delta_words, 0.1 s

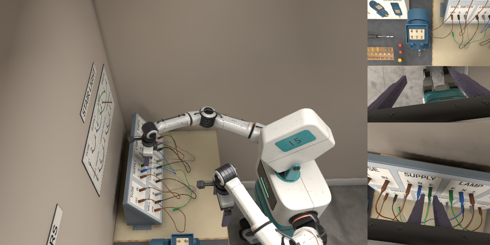R -225 1379 908, -17 99 -1, -3 0 100, 24. L 121 1198 562, 0 100 0, -17 0 99, 128. Base. Camera 2427, -2 76 65, 100 2 0

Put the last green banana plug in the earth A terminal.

R right 35 up 19 near 12 ccw 1 close 24 L right 0
